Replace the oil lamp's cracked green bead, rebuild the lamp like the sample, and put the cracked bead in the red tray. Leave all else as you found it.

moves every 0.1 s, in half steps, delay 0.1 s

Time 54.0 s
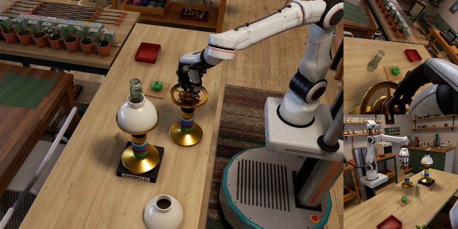C545 R519696482502600501438501579041t522535676i534598678m509597677r486557587l470557579e638624505

R504502501496408503500t499512498r499501496l500501497
R504502501496420503500
R504502501496434503500r499501496l500501497
R502502502496442503500
R502502502498444500500
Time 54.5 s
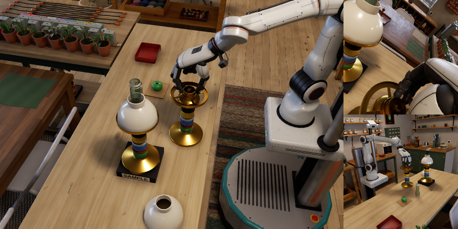C545 R519696482501600501401501515041t521536676i533598678m508598678r486558582l469558574e651624511

R503502504498446500500r500502499l500501499
R502502502496450501500
R502502502496450501500
R502502502498450500500m501494498r500502499
R502502502498448500500
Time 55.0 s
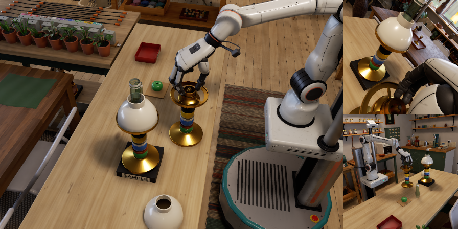C545 R519696483500600501406500466041t521536676i533598678m508597678r486560580l469559573e650624510

R502502502496446499500
R500502502496446499500
R500502502498440498500
R502500500500434498500
R500500500498428498500
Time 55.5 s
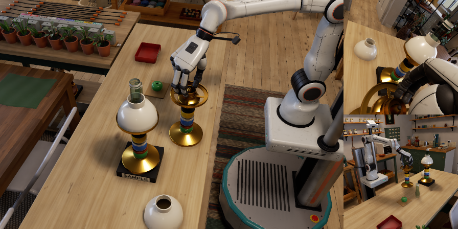C545 R519696483500600501437500422041t521536676i533598678m509598678r486561579l469559573e637624510

R500502500498422498500
R500502502498416498500
R500500500500414498500
R500500500500418498500
R500500500500422498500t501510498i500495499m500496499
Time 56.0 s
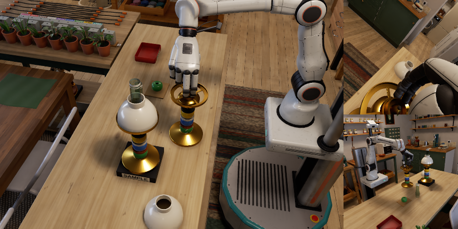C545 R519696483498600500508500400041t521535677i533597678m509597678r486561579l469559573e612630511

R500500500499448496500t500504499i500498499m500499499
Rt499500500i500501500m500501500
Rt499499500m500501500
Rt499498500i499502500m500502500
Rt499498500i500502500m500503500
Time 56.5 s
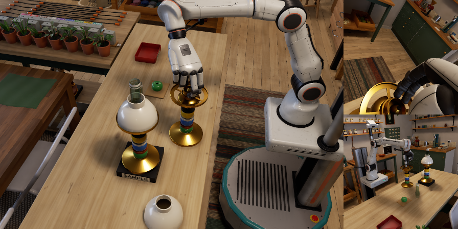C545 R518695482500600499538500407044t522533677i534599678m509598678r486561579l469559573e604634510

Rt499496500i500504500m500505500r500499501l500499501
Rr500496504l501497504
Rr500496506l500499504
R502502502500504500500i500501500r500498508l501498507
R504502501500530500500l501499505
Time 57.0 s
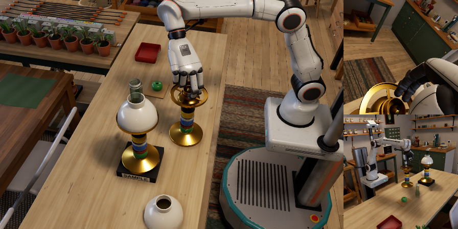C545 R518695482500600500537500407053t521529677i534603678m509604678r486557585l469557576e604634510

R504502503502562502500r500500503l501500504
R506498503502580502500r500500503l501500502
R504498503500586502500r500500503l500500502
R504500503499586504500r500500503l500500502
R504500501501582504500r500500503l500500502
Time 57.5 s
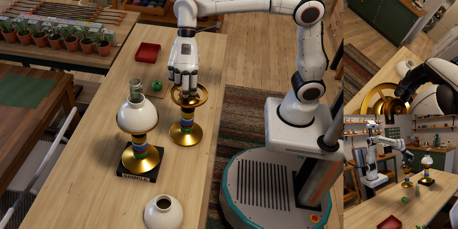C545 R518696483502600501475501403053t521529677i534604678m509604678r486557591l469556582e626626510

R504500501501578504500
R504500499501570506500l501499501
R504500501501562506500
R504500501503558504500
R504502501502556502500
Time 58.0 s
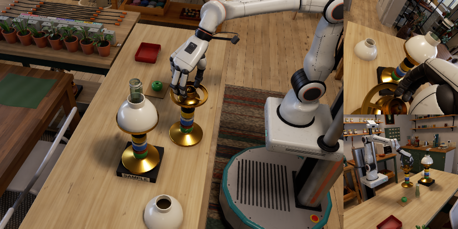C545 R519696483501600500420501440053t521529677i534604678m509604678r486557594l470556585e645623509

R502500502502554502500
R502500502502550502500
R502500500502550502500
R502500500502550502500
R502500500502552502500
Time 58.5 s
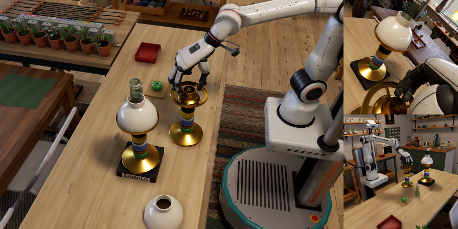C545 R519696483501600499401501486053t521529677i534604678m509604678r486557594l470555585e652624510

R502502500502554502500
R502502500504556501500
R500500500504560501500
R500500500502570500500
R500502500502582500500
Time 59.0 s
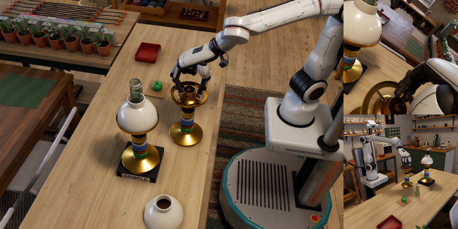C545 R519696482500600499408500539053t521529677i534604678m509604678r486557594l470555585e647623510

R500502500504590499500
R498502500504594497500
R498502500504596497500
R500504500502594498500
R502504498502576498500t500506500i500495500m500495500
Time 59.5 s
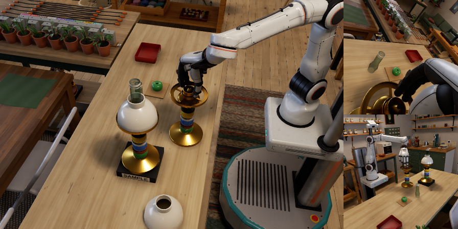C545 R519695482499600499470500596053t521529677i534604678m509604678r486557594l470555585e624627498

R500504500502538498500
Rt500505500i500494500m500495500
Rt500505500i500500499m500501500
R502502502500500498500t500501500i500498500m500499500
Rt501506498i499496499m500497499r500500498l500500499
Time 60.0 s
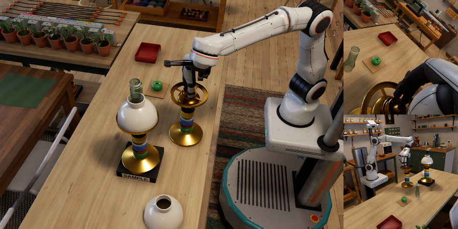C545 R519696482500600500496500600044t521535677i534600678m509600678r486557594l470555585e618629495

R503500504500482500500t501510497i499492499m499493498r500500496l501500496
R504500503500444500500t501513497i499492498r500500496
R504500503498416500500r500500496l501501496
R504500503498406500500r500500496l501501496
R504500503498404502500r500500496
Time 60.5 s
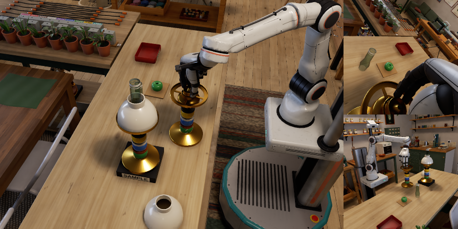C545 R519696482501600500453501588041t522536676i534598678m508598677r486557589l470556580e633625503

R504500503498404502500t500513497r500501496l500501497
R504500503496408503500r499501496l500501497
R503500504496422503500
R503502504496438503500t499512498r499501497l500501497
R502502502496444503500
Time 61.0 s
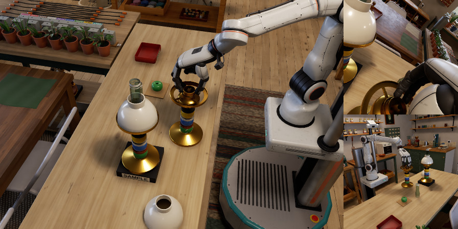C545 R519696482501600501403501525041t522536676i534599678m508598677r486557583l470558575e650624510

R502500502496444503500
R503502504498446500500r500502498l500501499
R503502504498450500500
R500502502498450500500
R500502502496448501500t500512497m501495499r499502499
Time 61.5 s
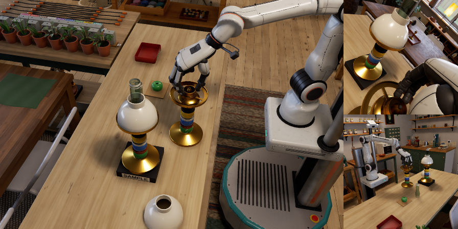C545 R519696483500600501403501475041t521536676i534599678m508598677r486560580l469559573e651624510

R500500502496446501500
R500500502498446500500
R500500500498446498500
R500500500498440498500
R500500502498432498500
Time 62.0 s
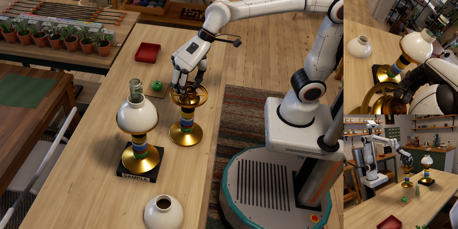C545 R519696483500600501429501430041t521536676i534598678m509598678r485561579l469559572e640624509

R500500500498428498500
R500500500498422498500
R500500500497416496500
R500500500497414496500
R500500500499416496500
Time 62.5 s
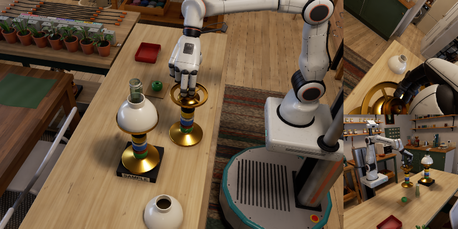C545 R519696483498600501494500400041t521536676i534598678m509598678r485561579l469559572e617628511

R500498498499424496500t500510498i499495499m500496499
R500500498499452496500t500503500i500498500m500499500
Rt500499500i500501500m500501500
Rt499499500i500501500
R502500500t499499500i500502500m500502500
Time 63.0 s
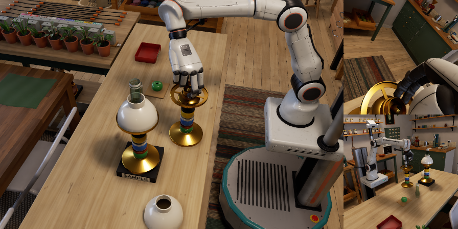C545 R518696483499600500538500408044t522534677i534599678m509599678r485561579l469559572e604634510

Rt499498500i500502500m500503500
Rt499497500i500503500m500504500
Rt499497500i500502500
Rr500499502l500499502
R502500502500506500500t500499500r501499502l499500504
